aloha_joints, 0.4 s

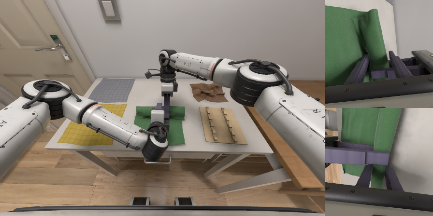R joints 89 -1 -100 43 -69 97 -43, 498 -21 831, -34 0 -94, 94 -5 -34, 32. L joints 82 13 -115 118 11 -97 25, 502 17 844, 89 -2 -45, 45 -4 89, 60. Torso joints 295. Base. Head 0 48. Camera 149 0 1262, 67 0 -74, 0 -100 0
[1.428, 0.219, -2.008, 2.051, 0.199, -1.698, 0.429, 0.47, 1.556, -0.022, -1.751, 0.753, -1.203, 1.688, -0.757, 0.25, 0.295, 0.000, 0.000, 0.000, 0.002, 0.839]

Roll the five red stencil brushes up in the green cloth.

[1.428, 0.216, -2.002, 2.081, 0.204, -1.731, 0.430, 0.47, 1.557, -0.021, -1.750, 0.755, -1.202, 1.688, -0.756, 0.23, 0.295, 0.000, 0.000, 0.000, 0.003, 0.839]
